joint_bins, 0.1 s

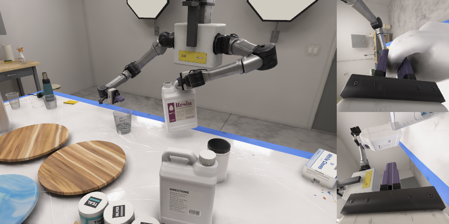R joints 14 48 -23 75 134 -87 -13, 435 -340 161, -3 99 -14, 1 -14 -99, 0. L joints 91 48 -112 114 -18 51 -8, 372 86 344, -50 -80 -33, 15 30 -94, 24. Torso joints 546. Base. Camera 1410 691 691, -76 -50 -41, -56 83 1

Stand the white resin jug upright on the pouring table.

128 128 128 129 128 128 128 0 129 131 125 118 128 148 119 0 127 128 128 128
